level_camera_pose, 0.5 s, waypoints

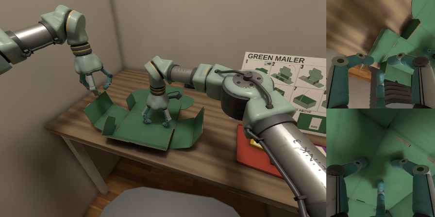R -21 431 458, 0 100 1, -27 1 -96, 62, tips 0 -43 145, 31 18 144, -34 20 144. L -256 296 482, 10 99 -2, 71 -6 70, 32, tips 0 24 133, 21 -12 133, -20 -12 133. Base. Head 8 38. Camera 1246, 0 62 78, 100 0 0
R495608364500600501473501404062t500500500i500500500m500500500 L436574371510599498571494570032t500500500i500500500m500500500 B500500500 E500500

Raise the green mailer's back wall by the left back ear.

R495608364500600500474500404079t500496501i510506503m493503502 L446578378512599497571494570041t500504500i503498500m496498500 E501500
